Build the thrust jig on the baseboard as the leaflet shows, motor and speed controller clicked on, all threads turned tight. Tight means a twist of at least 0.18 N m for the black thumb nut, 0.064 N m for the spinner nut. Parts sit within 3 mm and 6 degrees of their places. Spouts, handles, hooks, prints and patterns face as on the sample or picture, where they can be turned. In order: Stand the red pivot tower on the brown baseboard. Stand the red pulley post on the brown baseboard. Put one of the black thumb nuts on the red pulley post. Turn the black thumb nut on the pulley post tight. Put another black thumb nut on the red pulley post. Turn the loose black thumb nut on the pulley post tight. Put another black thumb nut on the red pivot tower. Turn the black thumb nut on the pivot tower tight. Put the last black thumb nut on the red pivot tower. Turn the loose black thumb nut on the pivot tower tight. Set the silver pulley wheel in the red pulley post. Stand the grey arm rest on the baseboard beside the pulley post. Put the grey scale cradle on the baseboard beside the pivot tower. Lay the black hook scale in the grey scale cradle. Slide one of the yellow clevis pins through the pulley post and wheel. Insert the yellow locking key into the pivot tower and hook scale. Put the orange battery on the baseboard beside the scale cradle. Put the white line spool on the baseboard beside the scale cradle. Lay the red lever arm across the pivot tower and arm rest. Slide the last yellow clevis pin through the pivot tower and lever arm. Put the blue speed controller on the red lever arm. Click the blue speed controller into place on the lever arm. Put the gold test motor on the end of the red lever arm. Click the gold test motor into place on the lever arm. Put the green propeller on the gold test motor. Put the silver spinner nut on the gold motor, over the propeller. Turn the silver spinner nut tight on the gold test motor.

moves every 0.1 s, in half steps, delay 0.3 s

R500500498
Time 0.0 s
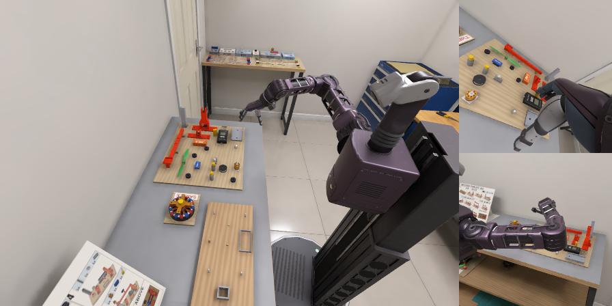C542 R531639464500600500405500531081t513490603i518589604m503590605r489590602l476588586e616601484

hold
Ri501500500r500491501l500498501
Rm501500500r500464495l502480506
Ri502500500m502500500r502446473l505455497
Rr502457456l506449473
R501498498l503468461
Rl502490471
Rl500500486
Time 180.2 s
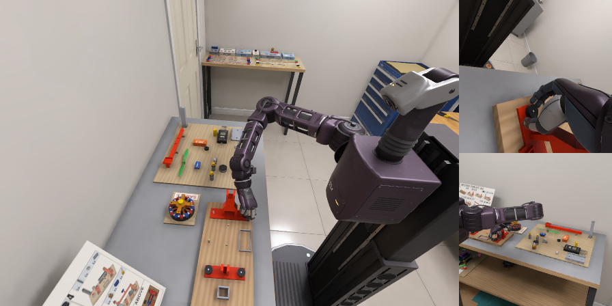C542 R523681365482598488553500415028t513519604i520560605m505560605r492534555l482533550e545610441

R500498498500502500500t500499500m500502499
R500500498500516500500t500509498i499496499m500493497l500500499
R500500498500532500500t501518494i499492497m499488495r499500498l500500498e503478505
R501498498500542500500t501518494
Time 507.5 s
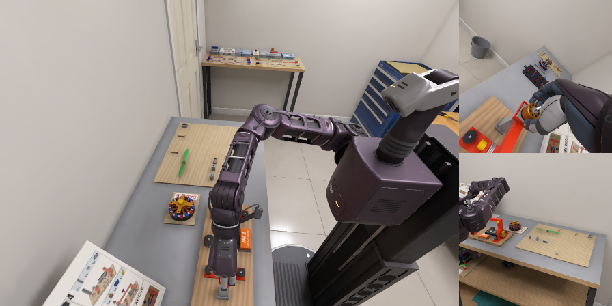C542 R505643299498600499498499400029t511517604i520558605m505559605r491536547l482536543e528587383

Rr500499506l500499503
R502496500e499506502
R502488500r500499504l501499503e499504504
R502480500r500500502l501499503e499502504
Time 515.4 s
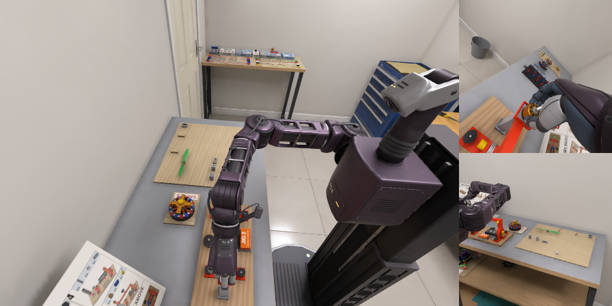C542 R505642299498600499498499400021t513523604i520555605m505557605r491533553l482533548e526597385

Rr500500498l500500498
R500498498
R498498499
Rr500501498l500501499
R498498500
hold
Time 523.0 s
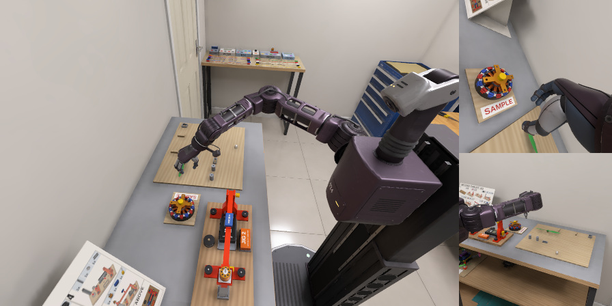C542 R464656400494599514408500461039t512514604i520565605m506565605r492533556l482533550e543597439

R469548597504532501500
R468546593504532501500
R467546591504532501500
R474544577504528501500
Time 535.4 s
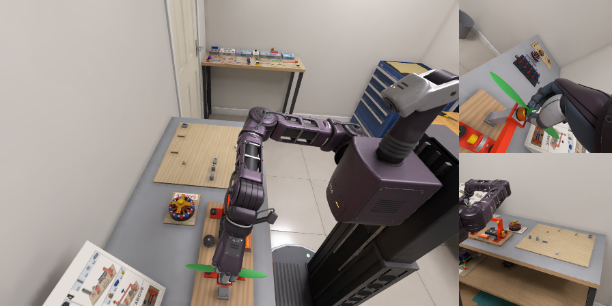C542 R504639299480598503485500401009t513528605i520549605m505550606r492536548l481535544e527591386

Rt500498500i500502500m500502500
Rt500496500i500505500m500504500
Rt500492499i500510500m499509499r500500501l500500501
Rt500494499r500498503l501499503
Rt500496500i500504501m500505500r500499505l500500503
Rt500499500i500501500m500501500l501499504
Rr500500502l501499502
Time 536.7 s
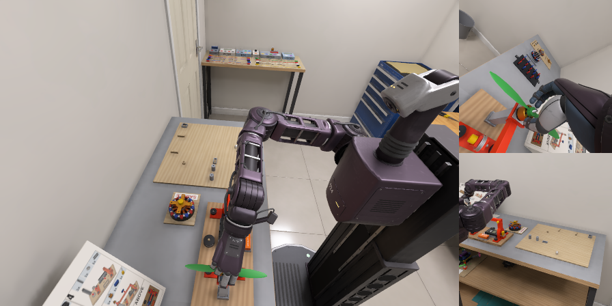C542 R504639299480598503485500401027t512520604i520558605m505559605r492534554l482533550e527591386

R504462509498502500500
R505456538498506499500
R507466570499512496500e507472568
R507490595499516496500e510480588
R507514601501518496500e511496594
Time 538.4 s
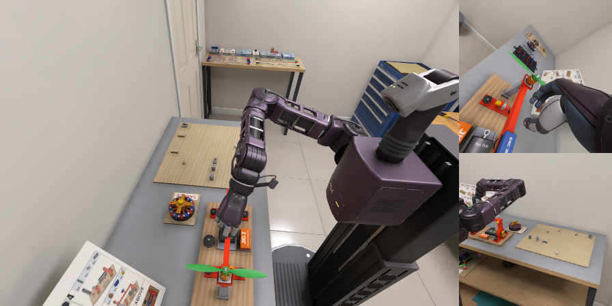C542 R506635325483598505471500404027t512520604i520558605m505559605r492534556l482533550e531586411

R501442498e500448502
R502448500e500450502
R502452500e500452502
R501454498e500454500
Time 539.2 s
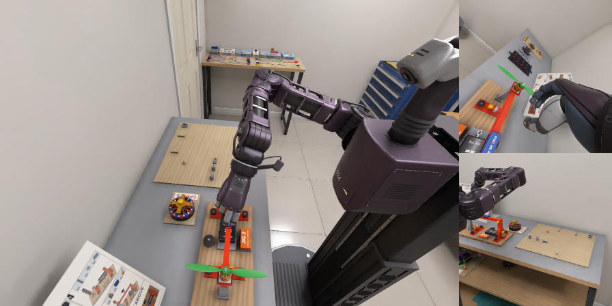C542 R506617325483598505471500404027t512520604i520558605m505559605r492534556l482533550e531570411

R501454498e500454500
R503456497e500456502
R503460497e500458502
R501470498e498464500
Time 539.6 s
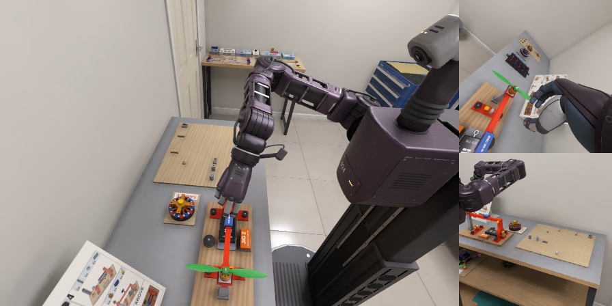C542 R506608325483598505471500404027t512520604i520558605m505559605r492534556l482533550e531561411

R501484498e498478500
Re499492502
hold
hold
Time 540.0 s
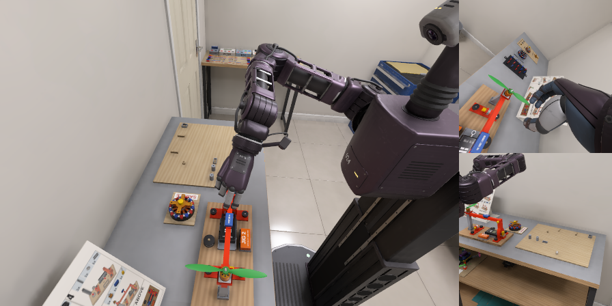C542 R506601325483598505471500404027t512520604i520558605m505559605r492534556l482533550e531553411

hold
R504504526i500501500
R505512554
R505522585500502498500
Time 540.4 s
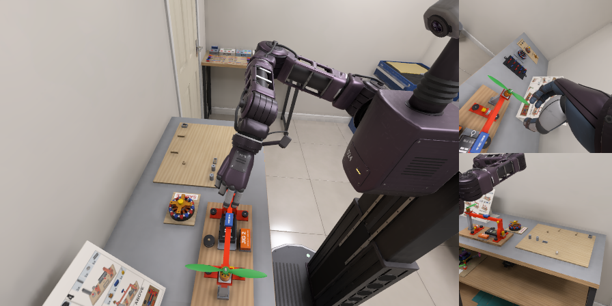C542 R506600325483598505471500404027t512520604i520558605m505559605r492534556l482533550e531552410

R504528600499504496500e535522590
R502536605499508496500e541524591
R499544603499512496500e547528587
R496550600499516494500
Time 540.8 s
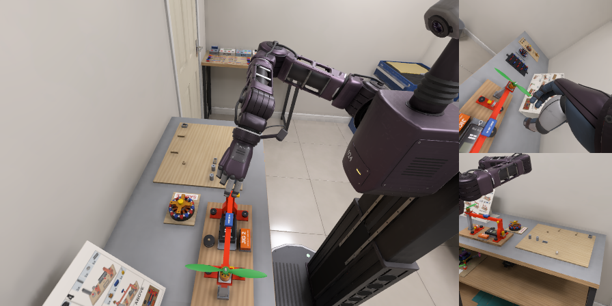C542 R507603337484599505471500404027t512520604i520559605m505559605r492534556l482533550e533554420

R496552598499518494500
R493556597499518494500
R493558597499520496500
R493560597499520496500
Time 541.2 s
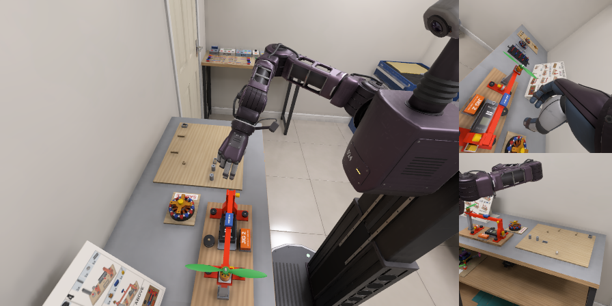C542 R506612357487599505462499407027t512520604i520559605m505559605r492534556l482533550e542560437

R495558596499522496500e558528549
R497560596499522496500e556524544
R497558596500522498500e557522539
R499558595500520498500e556522535
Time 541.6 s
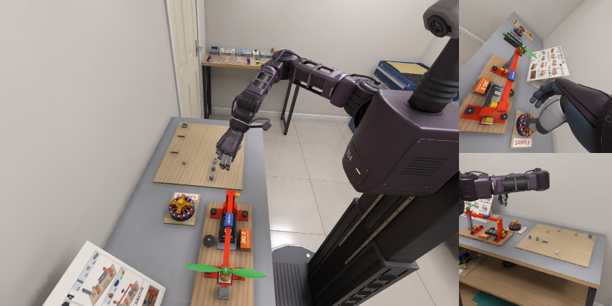C542 R505624377491599505451499413027t512520604i520559605m505559605r492534556l482533550e553567449

R501558595500520498500
R502558597500520498500
R504558596500520498500
R504558596500520498500
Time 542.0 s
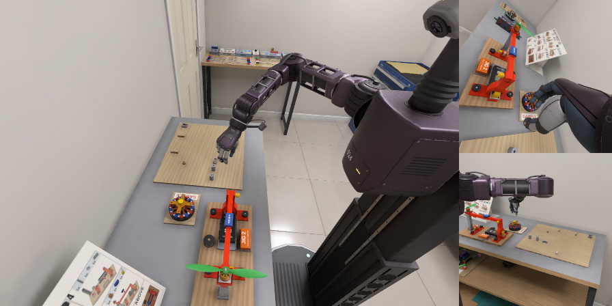C542 R504636396494600504438500421027t512520604i520559605m505559605r492534556l482533550e564572457

R506558597500520498500
R508556597498520499500
R510554598498520499500
R512554598498518499500
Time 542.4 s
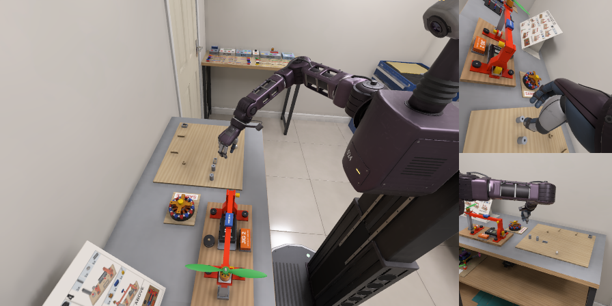C542 R505647416496600504428500430027t512520604i520559605m505559605r492534556l482533550e573576462

R514554597500518498500
R518552597500516498500
R520550598500516498500
R525548599498516499500
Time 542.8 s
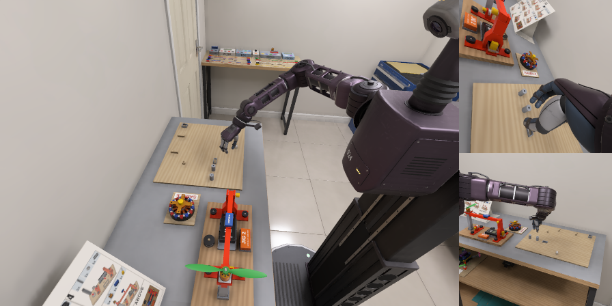C542 R507658435498600503420500440027t512520604i520559605m505559605r492534556l482533550e580580464

R529546598498514499500
R532544595498512499500e507530494
R535540588498510500500
R527536565
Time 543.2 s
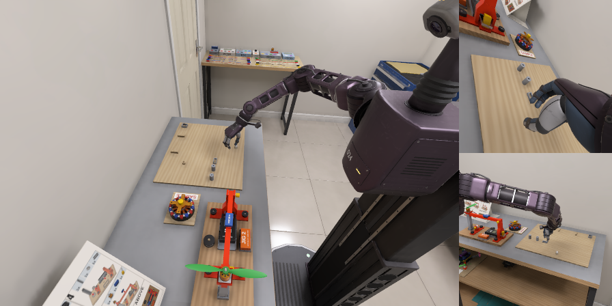C542 R511669455499600501414500449027t512520604i520559605m505559605r492534556l482533550e583585464

R520532540500502500500
R510520516
R505508503
hold
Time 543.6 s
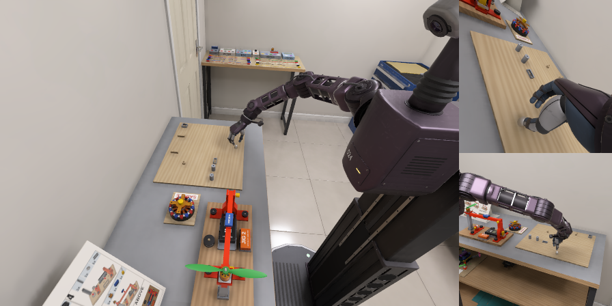C542 R517677471500600499411499454027t512520604i520559605m505559605r492534556l482533550e584591463

hold
hold
hold
hold
hold
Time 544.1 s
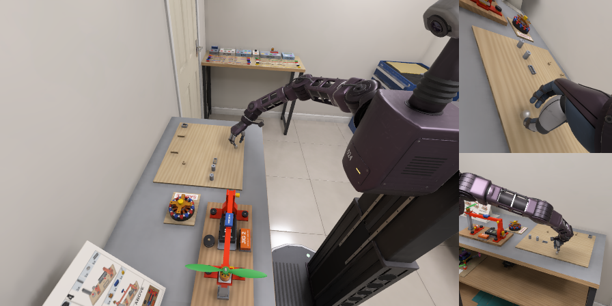C542 R518679472500600500411500454027t512520604i520559605m505559605r492534556l482533550e584594462

hold
R499496496
hold
R499498496
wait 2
R498514499500502500500e498522492
R498528499e494540485
R500540500e491546480
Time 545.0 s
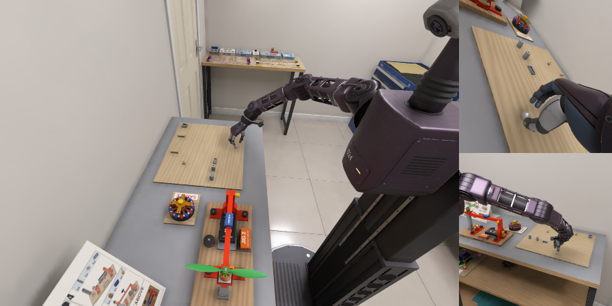C542 R518678472500600500411500454027t512520604i520559605m505559605r492534556l482533550e584594462

R500536498e488540478
R500522498
hold
hold
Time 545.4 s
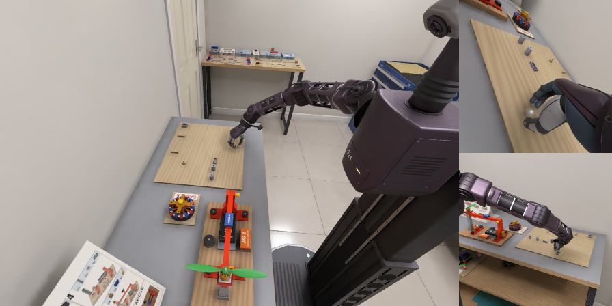C542 R517684473500600499411500455027t512520604i520559605m505559605r492534556l482533550e583599459

hold
Rt500505500i500496500m500495500
hold
Ri500496500m500495500
Rt500504500i500496500m500495500
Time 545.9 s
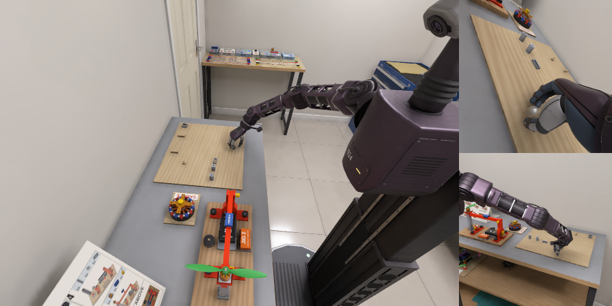C542 R517686473500600499411500455027t512520604i520559605m505559605r492534556l482533550e582602458

Ri500496500m500495500
Rt500504500i500496500m500495500
Rt500499500i500496500m500500499
Ri500496500
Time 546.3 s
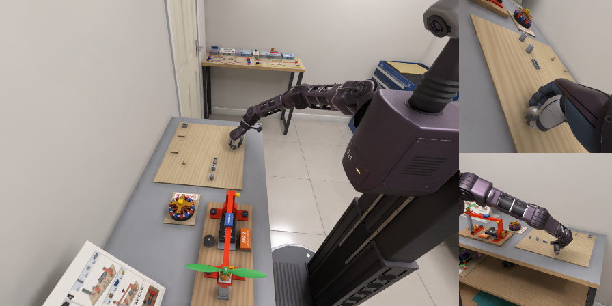C542 R517686473500600499411500455016t513525604i520554605m505552606r492534556l482533550e582602458

Ri499495500
Ri499495500
Rt500504499i499500500
Rt501507499i500500499m500498500r500500498l500500498
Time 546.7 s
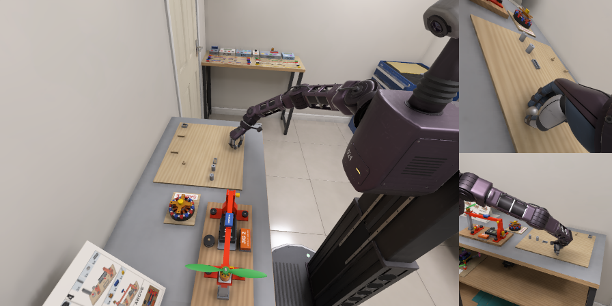C542 R517686473500600499411500455014t512524605i521549605m505552605r492534556l482533550e582602458

Rt501506499
Rt500504499i500498499r500500497
Rt500504499i499497499m500497499l501500498
Rt500505499m500496498r500500498
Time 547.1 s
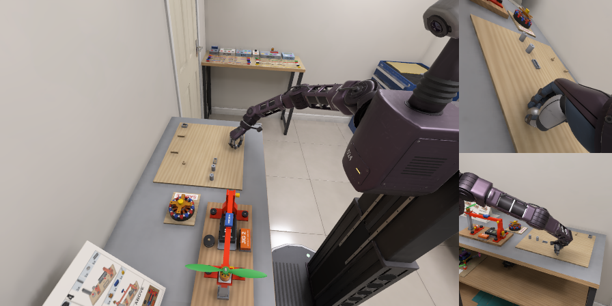C542 R517686473500600499411500455012t513526604i520548605m505552605r492534555l482533549e582602458

Rr500500498l501500498
R501496496r500500498
R500484492500498500500t500506499l500500498
R499470486500494500500t500506498r500501498
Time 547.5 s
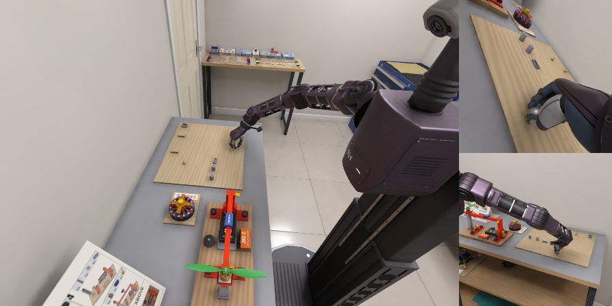C542 R517686473500600499411500455011t513526604i519547605m505552605r492534552l482533547e582602458

R497458470500484500500t500507498l500501499
R494454450500474500500m500496499l500501499
R494452435498468500500r499501499
R497452429498466499500i500497499l500501499
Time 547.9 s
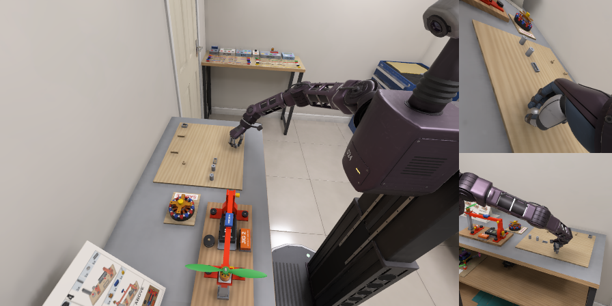C542 R517683471500600500412500453011t513526604i519547605m505552605r492534550l482533545e583600459

R498452426500464500500t500507498m500495498r500501499
R497454424500464500500t499508498r500501499
R496460425500464500500r500501499l500500499
R494464427500466500500
